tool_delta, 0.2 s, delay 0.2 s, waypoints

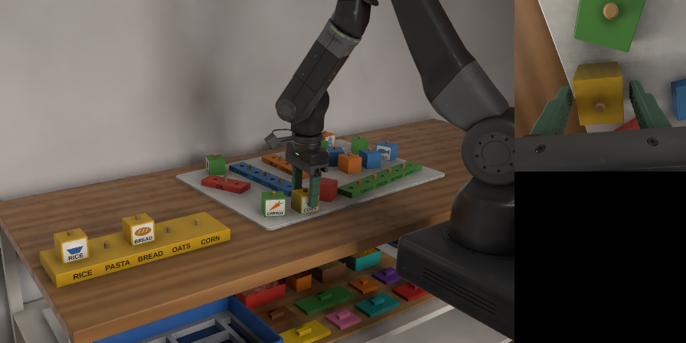R 115 501 1262, 0 100 0, -46 0 89, 60. Base. Camera 541, 0 33 94, 100 -1 0

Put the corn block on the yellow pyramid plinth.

R500500499499501499473 B500500500
